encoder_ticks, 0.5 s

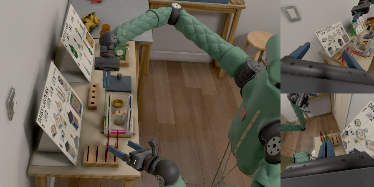R joints 107 53 -98 103 -38 51 -52, 776 -119 1054, 3 83 -56, 100 -3 1, 4. L joints 28 29 2 131 -118 67 -29, 716 230 1038, 74 -67 -11, -64 -63 -43, 110. Torso joints 488. Camera 801 1237 2115, -10 -77 -63, -99 6 9
3266,2647,938,3221,1611,2633,1454,4,2372,2375,2066,3538,708,2811,1723,110,488

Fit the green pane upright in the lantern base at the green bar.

3254,2705,950,3246,1611,2666,1439,0,2372,2375,2066,3536,708,2811,1722,110,489
